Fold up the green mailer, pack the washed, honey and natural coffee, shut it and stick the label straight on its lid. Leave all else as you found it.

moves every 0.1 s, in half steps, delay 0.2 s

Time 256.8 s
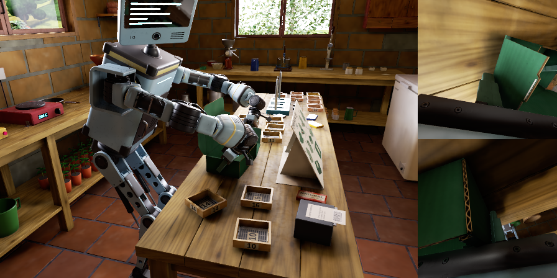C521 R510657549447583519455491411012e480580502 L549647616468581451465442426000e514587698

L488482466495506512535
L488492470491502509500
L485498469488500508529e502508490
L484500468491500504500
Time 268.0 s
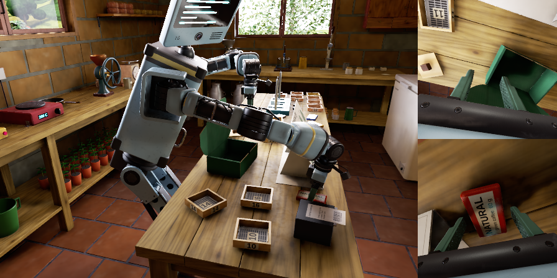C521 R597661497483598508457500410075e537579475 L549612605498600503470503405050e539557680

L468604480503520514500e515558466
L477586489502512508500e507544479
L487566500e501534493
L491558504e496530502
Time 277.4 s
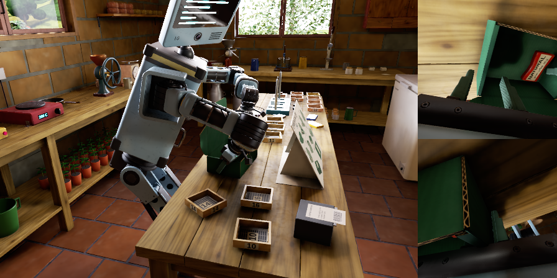C521 R510658549450585516455490411015e533582469 L539638601480598491456483412050e538574682

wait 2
L506502499
L507502501
hold
L504502500
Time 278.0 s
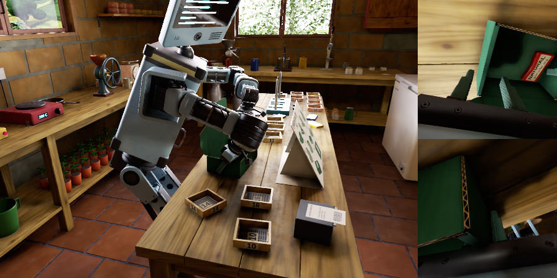C521 R510658549450585516455490411015e533582469 L539638601480598491456483412050e538574682

hold
hold
hold
hold
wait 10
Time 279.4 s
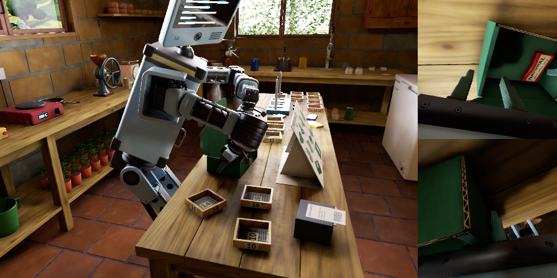C521 R510658549450585516455490411015e533582469 L539638601480598491456483412050e538574682

hold
hold
hold
hold
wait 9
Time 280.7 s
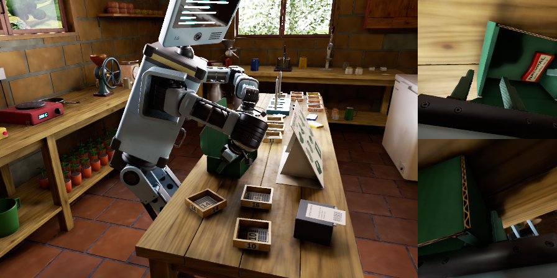C521 R510658549450585516455490411015e533582469 L539638601480598491456483412050e538574682

hold
hold
hold
hold
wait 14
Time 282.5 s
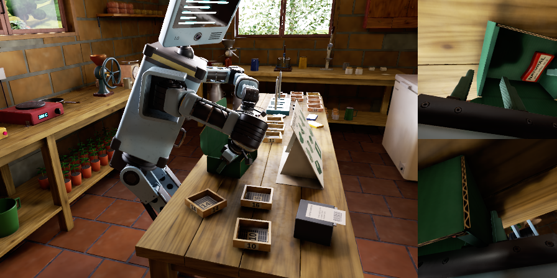C521 R510658549450585516455490411015e533582469 L539638601480598491456483412050e538574682

hold
hold
hold
hold
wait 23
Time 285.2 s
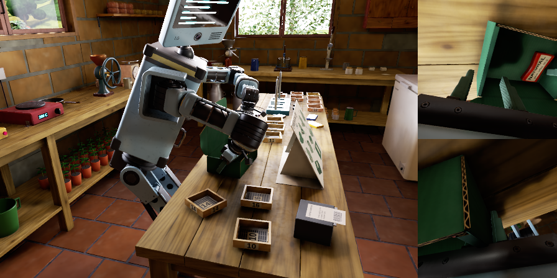C521 R510658549450585516455490411015e533582469 L539638601480598491456483412050e538574682

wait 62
R491532500502500519515 L504500505499498503535
R492520502 L511494523499484503500
R493504503503500516521 L519488549498466505500e467484552
R496486502508498507500 L529482577497446508500
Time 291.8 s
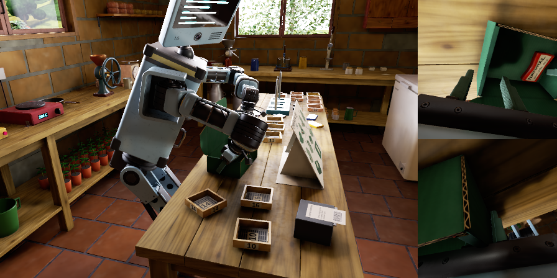C521 R510658549449585516455490411026e533582469 L539638602480597490458482411066e536574684

R502468499510498497500 L534478601498432510500
R505458497506498490500 L535482614498424510500
R508456498502498486500 L537486618498422510500
R513448496497498479500 L536490616496422511500e410486566
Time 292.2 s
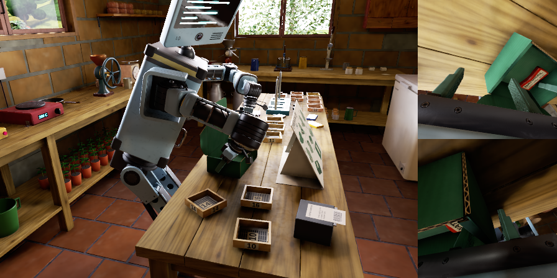C521 R510653549451585519455495411040e531578465 L546633620481596480500480402085e521570703

R519432493494500474500 L538492615496422511500e413484555
R522420491490500469500 L539496617498422510500e423490542
R523422484488498470500 L539498617498422510500e430490534
R530440452491490478500e476438469 L540500619498422510500
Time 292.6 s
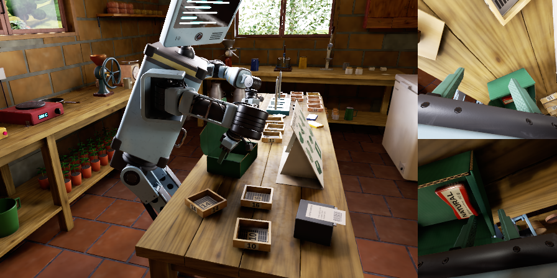C521 R513640547466593516455500410040e532567464 L554631645489594468555479419085e502568715

R536460418494480487500 L540502619496422511500
R541468400497476493500 L539504617496422511500
R541472398498476492500 L540508619499422512500
R542472399497476490500 L541510620498424510500
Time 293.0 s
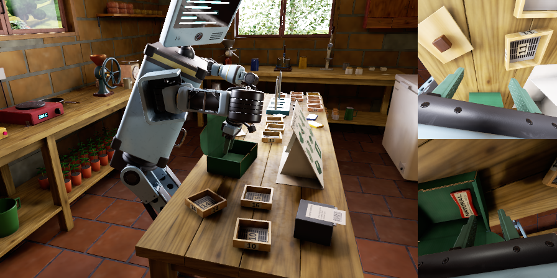C521 R520628535480598508464501407040e522557453 L563631670502593463592484465085e491566720

R541472398496474491500 L542512622498422510500
R541470398497474493500e421494452 L540516623498422510500
R541470400497476493500e429492463 L538518619498424510500
R539472406496478491500 L535522614498426510500
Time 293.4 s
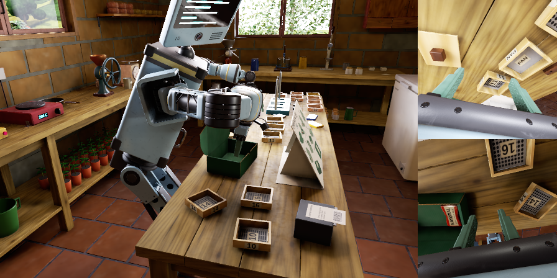C521 R529622514485599504482501402040e504556440 L572632696515593466597492521085e488567720

R535476416497480493500 L532522602500434509500
R528482435497484495500 L526520576501450506500
R521488452498488496500 L519518553502466504500
R510494475 L510512526501482502500
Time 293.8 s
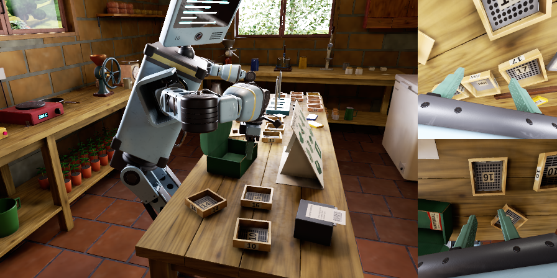C521 R537616495490599501498501400040e492557435 L579637719524594474574499567085e493568719

R503498492499498498500
hold
hold
L500500500
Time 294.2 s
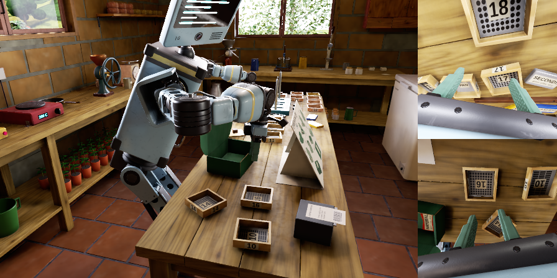C521 R539614490492600500502500400040e490557434 L581638724526594477566500575085e494569718

hold
B500501499
B500504496
B501508492
B502513488
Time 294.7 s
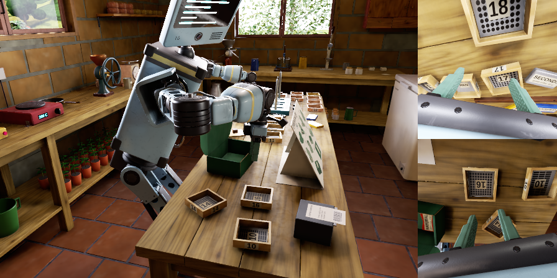C521 R539615490492600500501500400040e490557435 L582638724525594478566500575085e495569719

B502517484
B502521480
B503524476
B503528473
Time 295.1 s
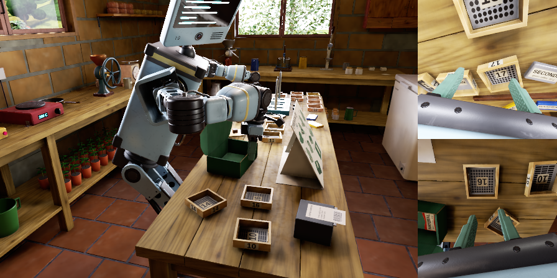C521 R536615493492600501497500400040e484557440 L589638725524594476570500572085e502569723

B504531470
B504533468
R501500502 B505535466
B505537464
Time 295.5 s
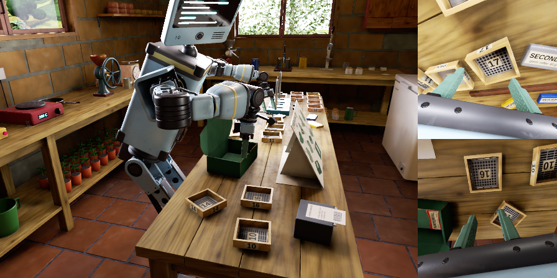C521 R530615499492600501488500401040e474557450 L604638725522594474576500565085e517569731

B505537464
B505538463
B505538462
B505538462
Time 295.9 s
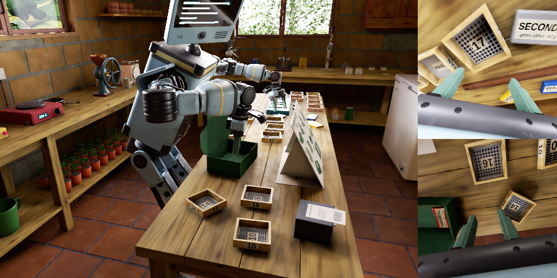C521 R524615507492600502477500403040e463557465 L621638724519594472582500557085e536569739

B505537464
B505536466
B505534467
B504531469
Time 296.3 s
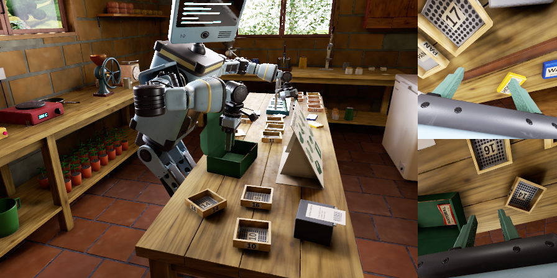C521 R518615516492600503467500406040e453557480 L639638720516594470588500547085e555569745

B504529472
B503526476
B503522479
B502517482
